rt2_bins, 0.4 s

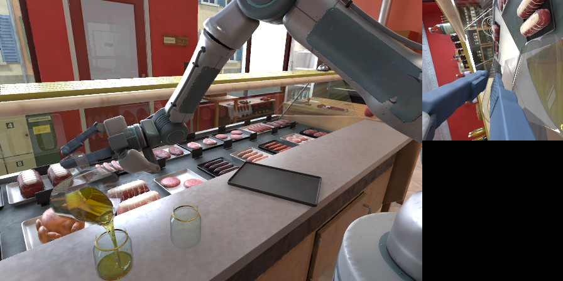R 644 399 234, 26 94 -23, -47 -9 -88, 9. Camera 43 492 473, 71 -62 -33, -65 -76 2

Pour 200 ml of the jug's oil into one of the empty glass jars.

0 126 128 130 129 123 128 255
